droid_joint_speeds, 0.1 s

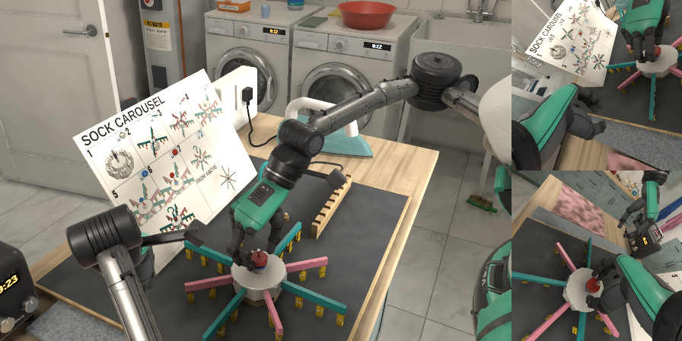R joints 111 41 -103 107 99 -46 -3, 481 -6 91, 1 -1 -100, 38 92 0, 40, tips 15 19 124, 24 74 125, 6 74 125, -10 40 66, -21 39 60. L joints 71 46 -43 90 82 -80 -19, 579 188 132, 0 0 -100, -61 79 0, 24, tips 15 -27 124, 23 -67 125, 6 -66 126, -10 -40 66, -22 -39 60. Torso joints 226. Base. Camera 201 556 648, 39 -76 -52, -89 -46 0

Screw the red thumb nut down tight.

[-0.79, -0.44, 0.92, -0.95, 0.80, -1.30, -2.52, 0.59, 0.000, 0.000, 0.000, 0.000, 0.000, 0.000, 0.000, 0.000, 0.000, 0.000, 0.000, 0.000, 0.000, 0.000, 0.000, -0.01, 0.01, 0.00, 0.01, 0.01, 0.00, 0.00, 0.75, 0.000, 0.000, 0.000, 0.000, 0.000, 0.000, 0.000, 0.000, 0.000, 0.000, 0.000, 0.000, 0.000, 0.000, 0.000, 0.002, 0.000, 0.000, 0.00]
